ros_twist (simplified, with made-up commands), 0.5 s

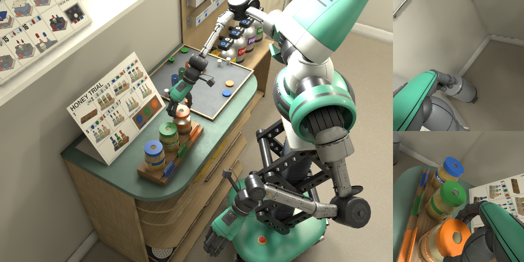R 464 -130 950, 0 -1 -100, 81 59 0, 64, tips 15 7 124, 24 85 125, 6 86 125, -10 43 56, -22 41 51. L 350 455 970, 0 1 -100, -82 -57 0, 96, tips 15 12 123, 21 -106 124, 4 -106 125, -12 -107 122, -28 -104 102. Base. Camera 448 1001 2083, -3 -67 -74, -100 5 -1

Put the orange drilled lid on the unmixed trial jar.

right_twist: {linear: {x: 0.002, y: -0.001, z: 0.000}, angular: {x: 0.02, y: -0.01, z: -1.83}}
right_gripper: {position: 0.049}
right_thumb: {thumb_x: 0.000, thumb_y: 0.000, thumb_z: 0.000}
right_index: {index_x: 0.000, index_y: 0.000, index_z: 0.000}
right_middle: {middle_x: 0.000, middle_y: 0.000, middle_z: 0.000}
right_ring: {ring_x: 0.000, ring_y: 0.000, ring_z: 0.000}
right_little: {little_x: 0.000, little_y: 0.000, little_z: 0.000}
left_twist: {linear: {x: 0.000, y: 0.000, z: 0.000}, angular: {x: 0.00, y: 0.00, z: 0.00}}
left_gripper: {position: 0.096}
left_thumb: {thumb_x: 0.000, thumb_y: 0.000, thumb_z: 0.000}
left_index: {index_x: 0.000, index_y: 0.000, index_z: 0.000}
left_middle: {middle_x: 0.000, middle_y: 0.000, middle_z: 0.000}
left_ring: {ring_x: 0.000, ring_y: 0.000, ring_z: 0.000}
left_little: {little_x: 0.000, little_y: 0.000, little_z: 0.000}
cmd_vel: {linear: {x: 0.000, y: 0.000}, angular: {z: 0.000}}
